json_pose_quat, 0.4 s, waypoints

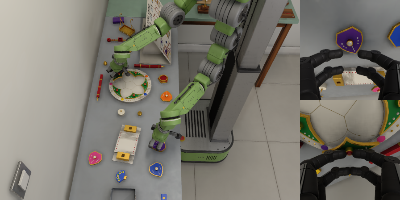R 565 14 48, 23 -29 -93, 74 68 -3, 9, tips 18 -13 130, 18 12 131, -18 6 128, -18 -7 128. L 334 444 48, 23 -7 -97, 26 96 0, 25, tips 18 21 131, 18 -21 131, -18 -20 130, -18 20 130. Base. Camera 341 1064 1269, 2 -58 -82, -100 -3 0
{"right": {"position": [0.565, 0.014, 0.048], "rotation": [0.165, 0.393, 0.900, -0.089], "gripper": 0.009, "thumb": [0.018, -0.013, 0.130], "index": [0.018, 0.012, 0.131], "middle": [-0.018, 0.006, 0.128], "ring": [-0.018, -0.007, 0.128]}, "left": {"position": [0.334, 0.444, 0.048], "rotation": [0.119, 0.132, 0.984, -0.017], "gripper": 0.025, "thumb": [0.018, 0.021, 0.131], "index": [0.018, -0.021, 0.131], "middle": [-0.018, -0.020, 0.130], "ring": [-0.018, 0.020, 0.130]}, "base": [0.000, 0.000, 0.000]}

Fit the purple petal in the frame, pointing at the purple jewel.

{"right": {"position": [0.565, 0.016, 0.036], "rotation": [0.160, 0.402, 0.898, -0.083], "gripper": 0.000, "thumb": [0.018, -0.008, 0.128], "index": [0.018, 0.004, 0.127], "middle": [-0.018, 0.004, 0.127], "ring": [-0.018, -0.004, 0.126]}, "left": {"position": [0.334, 0.444, 0.024], "rotation": [0.119, 0.135, 0.984, -0.018], "gripper": 0.024, "thumb": [0.018, 0.019, 0.131], "index": [0.018, -0.019, 0.131], "middle": [-0.018, -0.019, 0.130], "ring": [-0.018, 0.019, 0.130]}}
